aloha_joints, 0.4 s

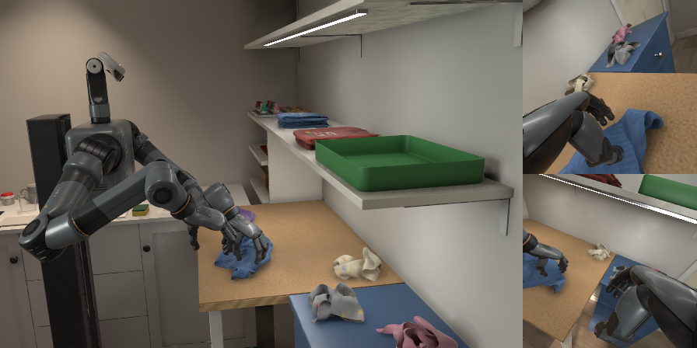R joints -28 49 48 124 87 -83 4, 372 -483 1030, -1 35 -94, 100 2 0, 55, tips 17 11 123, 27 82 125, 6 82 125, -16 83 121. L joints 48 1 -69 84 15 -73 57, 493 -220 874, 0 1 -100, -87 49 1, 47, tips 17 -15 123, 26 -79 125, 6 -79 125, -15 -79 121. Torso joints 681. Base. Camera 350 -1631 1463, 13 97 -22, 99 -15 -4
[0.842, 0.024, -1.210, 1.460, 0.254, -1.278, 0.995, 0.49, 0.017, -0.015, 0.123, 0.026, -0.079, 0.125, 0.006, -0.079, 0.125, -0.015, -0.079, 0.121, -0.490, 0.850, 0.836, 2.158, 1.519, -1.452, 0.067, 0.57, 0.017, 0.011, 0.123, 0.027, 0.082, 0.125, 0.006, 0.082, 0.125, -0.016, 0.083, 0.121, 0.681, 0.000, 0.000, 0.000]

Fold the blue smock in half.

[0.841, 0.023, -1.212, 1.453, 0.253, -1.271, 0.996, 0.50, 0.017, -0.015, 0.123, 0.026, -0.079, 0.125, 0.006, -0.079, 0.124, -0.015, -0.079, 0.121, -0.490, 0.850, 0.836, 2.158, 1.519, -1.452, 0.066, 0.57, 0.017, 0.011, 0.123, 0.027, 0.082, 0.125, 0.006, 0.083, 0.124, -0.016, 0.082, 0.121, 0.681, 0.000, 0.000, 0.000]
